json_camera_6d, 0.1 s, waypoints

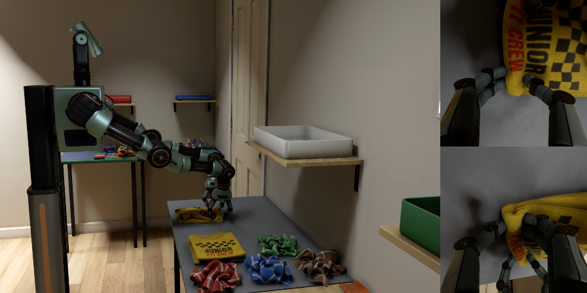R -5 315 1775, -12 91 39, -99 -8 -10, 24, tips 0 -20 146, 12 23 147, -12 20 147. L -28 296 1889, 0 100 -6, -98 -1 -20, 24, tips 0 22 146, 12 -19 147, -12 -19 147. Base. Camera 1413, 1 -98 -18
{"right": {"position": [-0.005, 0.315, 1.775], "rotation": [0.063, 0.398, -0.915, -0.991, -0.082, -0.105], "gripper": 0.024, "thumb": [0.000, -0.020, 0.146], "index": [0.012, 0.023, 0.147], "middle": [-0.012, 0.020, 0.147]}, "left": {"position": [-0.028, 0.296, 1.889], "rotation": [0.204, -0.055, -0.977, -0.979, -0.010, -0.204], "gripper": 0.024, "thumb": [0.000, 0.022, 0.146], "index": [0.012, -0.019, 0.147], "middle": [-0.012, -0.019, 0.147]}, "base": [0.000, 0.000, 0.000]}

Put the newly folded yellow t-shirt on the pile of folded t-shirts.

{"right": {"position": [-0.008, 0.318, 1.776], "rotation": [0.064, 0.399, -0.915, -0.991, -0.080, -0.104], "gripper": 0.012, "thumb": [0.000, -0.013, 0.146], "index": [0.012, 0.017, 0.147], "middle": [-0.012, 0.013, 0.147]}, "left": {"position": [-0.030, 0.299, 1.889], "rotation": [0.195, -0.054, -0.979, -0.981, -0.008, -0.195], "gripper": 0.012, "thumb": [0.000, 0.015, 0.146], "index": [0.012, -0.013, 0.147], "middle": [-0.012, -0.012, 0.147]}, "base": [0.001, 0.000, 0.000]}
